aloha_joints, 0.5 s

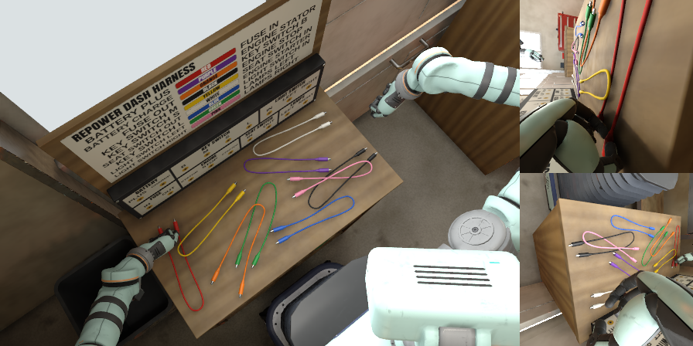R joints 60 104 -49 119 125 -69 -68, 458 -368 166, 56 -31 -77, -22 84 -50, 11, tips 14 23 90, 15 56 91, 5 37 62. L joints 93 74 -120 95 8 27 7, 539 261 2, 58 -13 -80, 20 98 -2, 1, tips 15 -29 90, 15 -48 91, 6 -37 54. Torso joints 208. Base. Camera 242 160 1075, 25 -18 -95, -60 -80 0
[1.620, 1.300, -2.092, 1.662, 0.138, 0.471, 0.117, 0.01, 0.015, -0.029, 0.090, 0.015, -0.048, 0.091, 0.006, -0.037, 0.054, 1.044, 1.813, -0.848, 2.079, 2.174, -1.206, -1.185, 0.13, 0.014, 0.023, 0.090, 0.015, 0.056, 0.091, 0.005, 0.037, 0.062, 0.208, 0.000, 0.000, 0.000]

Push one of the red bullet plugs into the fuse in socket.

[1.860, 1.363, -2.240, 1.808, 0.126, 0.360, 0.351, 0.00, 0.015, -0.036, 0.086, 0.017, -0.041, 0.087, 0.006, -0.037, 0.053, 1.044, 1.814, -0.848, 2.080, 2.174, -1.206, -1.185, 0.13, 0.014, 0.023, 0.090, 0.015, 0.056, 0.091, 0.005, 0.037, 0.063, 0.208, 0.000, 0.000, 0.000]
